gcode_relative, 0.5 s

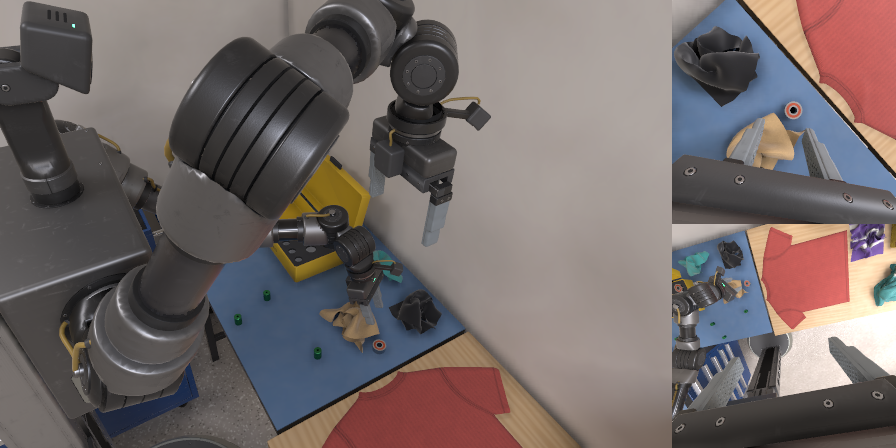R 446 -282 656, 0 0 -100, 0 -100 0, 110. L 605 -62 113, 17 -26 -95, -83 -56 1, 49. Base. Camera 88 -672 1072, 41 64 -65, 85 -52 3

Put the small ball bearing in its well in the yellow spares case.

T2 G91 G1 X-1.8 Y-28.7 Z-38.6 A-0.3 B-0.7 C-4.0 S49.3
